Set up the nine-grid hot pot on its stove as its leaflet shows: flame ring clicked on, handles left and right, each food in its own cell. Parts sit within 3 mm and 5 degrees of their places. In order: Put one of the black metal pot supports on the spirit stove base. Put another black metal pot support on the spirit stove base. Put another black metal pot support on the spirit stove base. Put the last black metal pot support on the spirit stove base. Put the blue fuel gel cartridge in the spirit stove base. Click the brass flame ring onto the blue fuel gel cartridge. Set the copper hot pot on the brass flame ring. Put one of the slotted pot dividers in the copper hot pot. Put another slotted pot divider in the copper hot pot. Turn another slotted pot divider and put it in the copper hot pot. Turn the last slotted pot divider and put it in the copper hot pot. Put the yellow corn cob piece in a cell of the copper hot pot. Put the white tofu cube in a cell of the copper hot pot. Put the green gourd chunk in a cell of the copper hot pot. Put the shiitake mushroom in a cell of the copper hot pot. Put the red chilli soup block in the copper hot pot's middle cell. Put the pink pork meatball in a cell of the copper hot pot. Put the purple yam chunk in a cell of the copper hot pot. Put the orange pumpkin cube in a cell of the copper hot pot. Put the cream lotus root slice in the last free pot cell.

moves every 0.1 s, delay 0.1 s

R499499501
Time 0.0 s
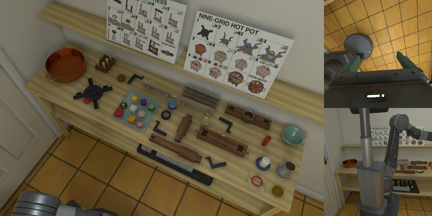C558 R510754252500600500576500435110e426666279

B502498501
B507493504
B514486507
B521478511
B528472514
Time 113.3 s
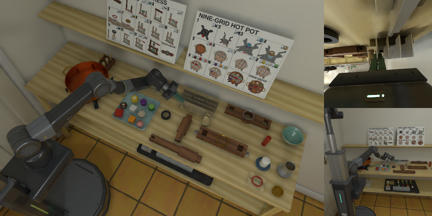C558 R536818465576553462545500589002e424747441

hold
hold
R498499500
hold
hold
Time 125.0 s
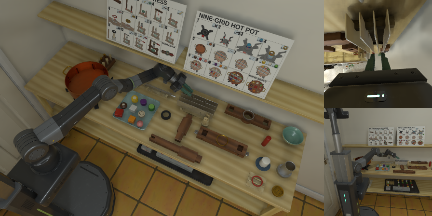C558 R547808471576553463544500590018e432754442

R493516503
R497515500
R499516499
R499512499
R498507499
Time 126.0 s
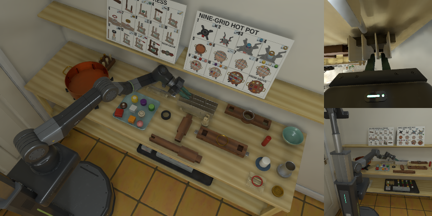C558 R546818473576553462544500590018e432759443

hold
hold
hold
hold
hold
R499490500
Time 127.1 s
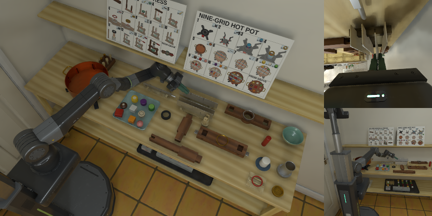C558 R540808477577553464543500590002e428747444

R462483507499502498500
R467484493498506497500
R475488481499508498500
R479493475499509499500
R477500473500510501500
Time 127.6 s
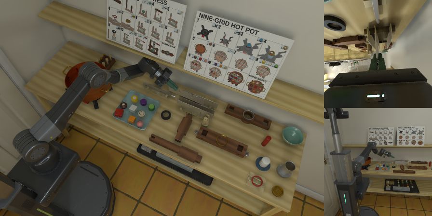C558 R524801473575550456551500586002e420731444

R470506475501510502500
R457505476501511502500
R445500476501512502500
R438494482501510501500
R435490489500508501500
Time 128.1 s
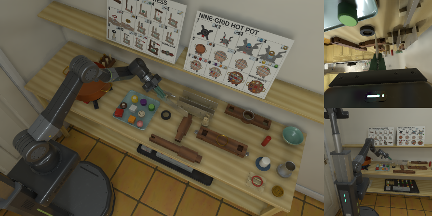C558 R500803461564553444566499575002e411716443

R435485496500506500500
R436482502500504500500
R438480508
R440479514499500501500
R443475521499498500500
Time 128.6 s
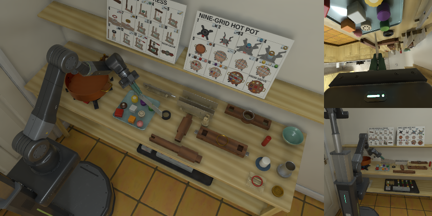C558 R467793463561553441570500571002e391701443

R446472527500496500500
R449472531500495500500
R451472532500494500500
R451474533500494500500
R449476533500494500500
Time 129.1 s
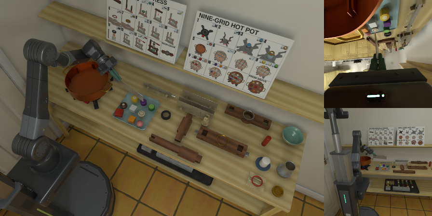C558 R439779479566553447563500578002e371693443

R447479532500493500500
R445483530500493500500
R443487527500493500500
R442491525500493500500
R441496522500493500500
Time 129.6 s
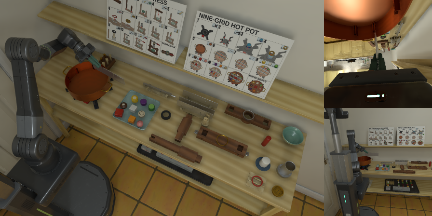C558 R409771494573553456552500585002e353692444

R442501520500493500500
R449508515500495500500
R460514511500496501500
R476516506
R488515502500498500500
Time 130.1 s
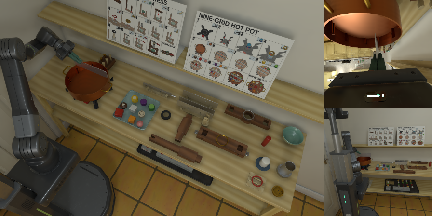C558 R385776502576553463544500590002e340696447

R496508500
R499502499500500500500
hold
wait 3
R501499498
R502499498
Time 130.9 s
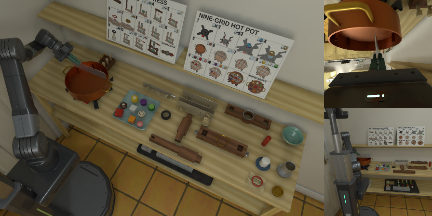C558 R383778503576553463543500590002e339697448

hold
hold
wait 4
R501499500
R501499502
R501500503500501500500
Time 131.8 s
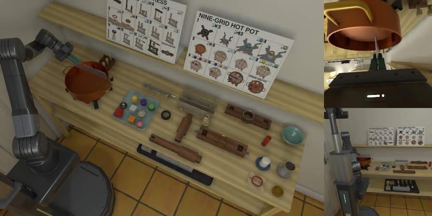C558 R384778503576553463543500590002e339697448

R501502503
R501510501
R500518499
R500523498
R500523499
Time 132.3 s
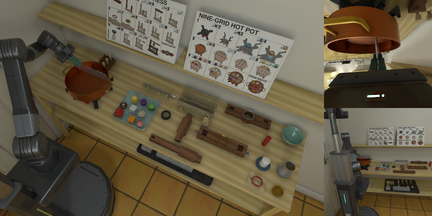C558 R384786504576553462544500590002e339701452

R501520499
R501517499
R501513499
R500510499500500500513
R500505499
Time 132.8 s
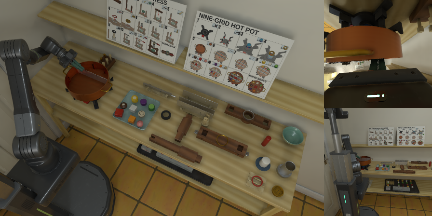C558 R384795504576553462545500590002e339706456

hold
hold
hold
hold
hold
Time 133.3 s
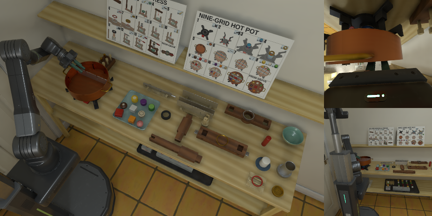C558 R384795504576553462544500590015e338706456

hold
R501490499
R501480499
R500473498
R500472498
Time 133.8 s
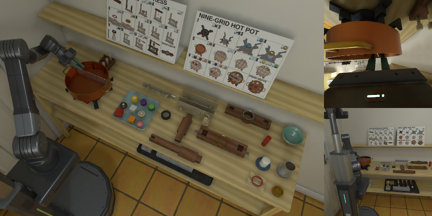C558 R384788504576553462544500590015e339702453

R500474499
R501479499
R501488499
hold
hold
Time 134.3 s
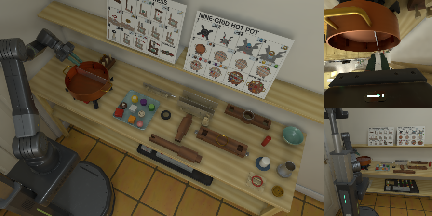C558 R384780504576553462544500590015e339699450

B500499500
B500491500
B499476501
R503498497 B498461502
B497451503
B498449503
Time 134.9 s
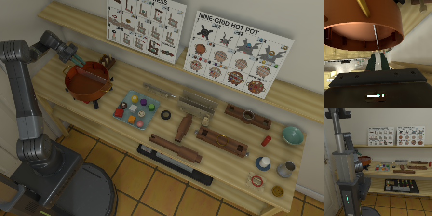C558 R394779498576553462544500590015e352698442

B498454502
B499465501
B499481501
hold
hold
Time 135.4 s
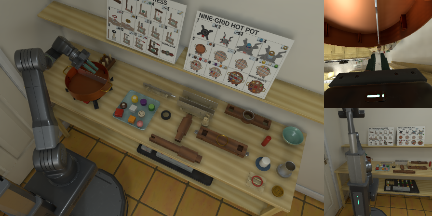C558 R410779490576553463543500590015e365699435

hold
hold
hold
hold
hold
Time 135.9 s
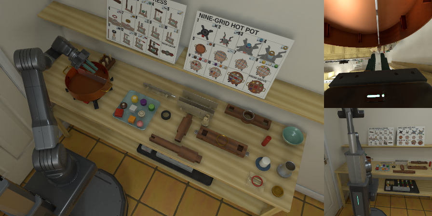C558 R409780490576553463543500590015e365699435

hold
R513503495499502501503
R527507490498503502500
R542511485498505503500
R550514481497506503500
R556516476497507504500
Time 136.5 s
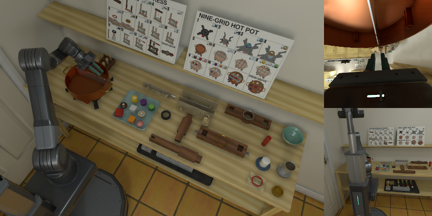C558 R422783486572554457549504587018e374699437

R557518473497508505500
R557519470497508505500
R556521470497507506500
R555522469497507506500
R555523470498506506500
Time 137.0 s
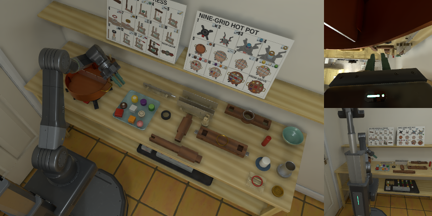C558 R453794471560557444559515579018e395703438

R557524475499505505500
R559523480500503504500
R561521490502500502500
R563517500503498500500
R565512509504496498500
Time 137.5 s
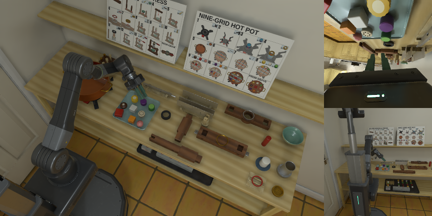C558 R485807462552562440563520575018e417713439

R567509514504495496500
R567504518504494495500
R567501519504493494500
R567497519504491492500
R567496518503491491500
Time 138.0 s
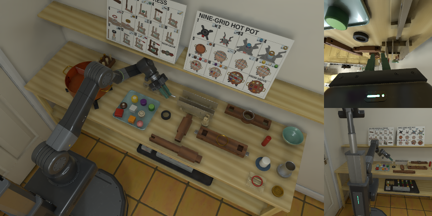C558 R521810470561561450557511582018e435732439

R562495516503491492500
R554495513502492492500
R540493512502493493500
R525493511501494495500
R511493508501496496500
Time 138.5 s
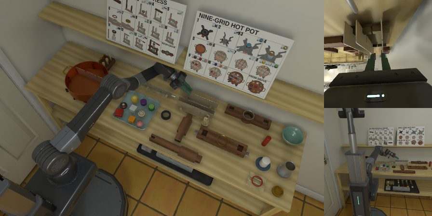C558 R550809477574555461546502589018e445750438

hold
hold
hold
hold
hold
R497499501
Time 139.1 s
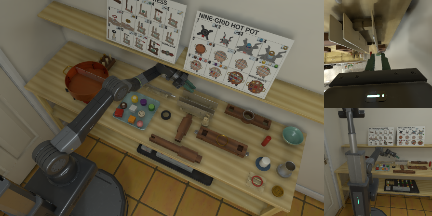C558 R551808478576553463544500590018e445750438

hold
hold
hold
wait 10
R494505500
R489512500
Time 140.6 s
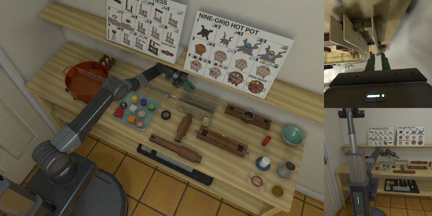C558 R550809479576553463544500590018e445750438

R491516500
R496516500
R499516500
R499513500
R499507499
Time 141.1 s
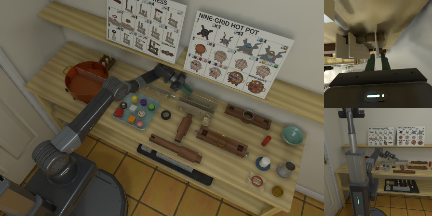C558 R548818479576553463544500590018e445754439

hold
hold
R499498499500500500482
hold
hold
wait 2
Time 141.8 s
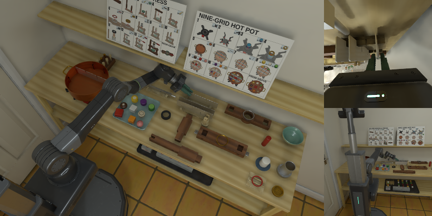C558 R548818479576553463544500590002e445754439

hold
hold
hold
R498489500
R499479499
R500473494500498500500
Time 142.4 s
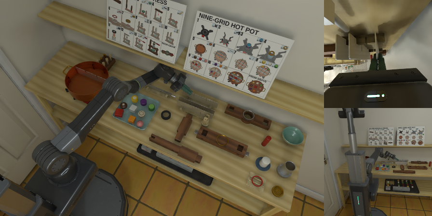C558 R548814479576553463544500590002e444751439

R502473486500497499500
R504474473500497498500
R505478461500498497500
R503483456499499498500
R500486457498500499500
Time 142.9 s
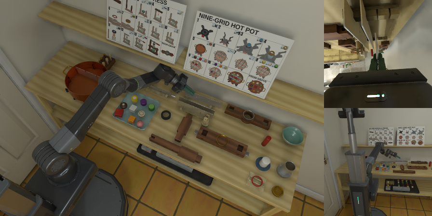C558 R551802463579551466540499592002e446729429

R495484459
R489481460
R480479463500503501500
R471479469501506501500
R456481482501508502500
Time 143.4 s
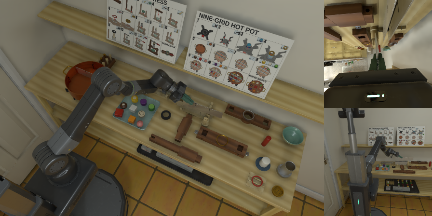C558 R543793443578551463543500590002e442710418

R443483496501508502500
R438484510500507501500
R438485520500506501500
R440486527500505501500
R441485530
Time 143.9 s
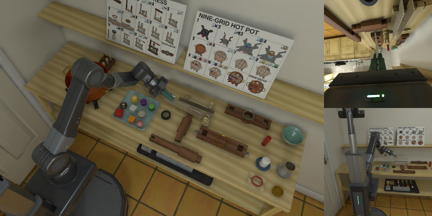C558 R512785449572553455553500585002e424698421

R441486530500502500500
R441487531500502500500
R441487531
R441487531
R441487529
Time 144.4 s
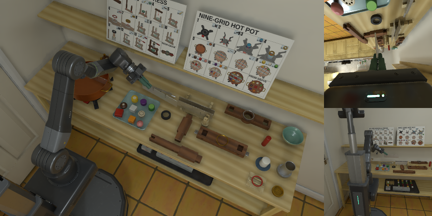C558 R478777466571553454555500584002e405694427

R440488527499500500500
R439488526
R438488525500499500500
R437488522
R437489520500498500500
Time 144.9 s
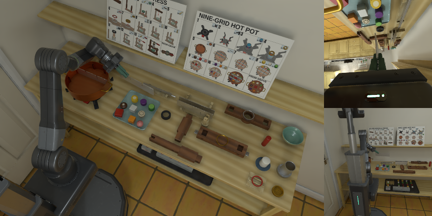C558 R449772478572553454554500584002e387692430

R436490518
R436490515500498501500
R435491512500498501500
R434493510500498500500
R434495508500498500500
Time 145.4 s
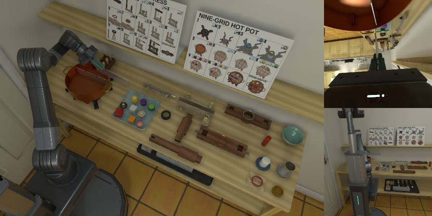C558 R415767485573553458550499586002e369692430

R434498505499497500500
R434503502500497501500
R436508501500497501500
R447515499
R459522499500498500500
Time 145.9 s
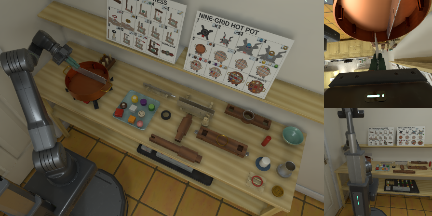C558 R382770487575553461546500589002e352696430

R475522499
R488518499
R497510499
R499503499
hold
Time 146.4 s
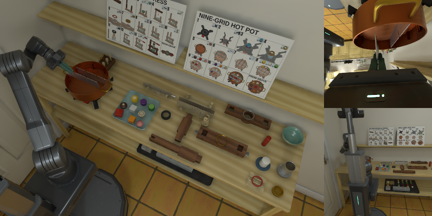C558 R375778487576553462545500589002e347700432

hold
hold
hold
R501499498
R502499498
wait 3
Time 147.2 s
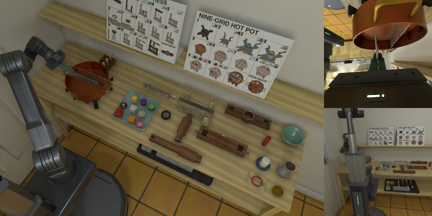C558 R376778487576553462545500589002e348700432

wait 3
R500500497499499500500
R500502497
R500510497500499499500
R500519498
R500523498
R501524499
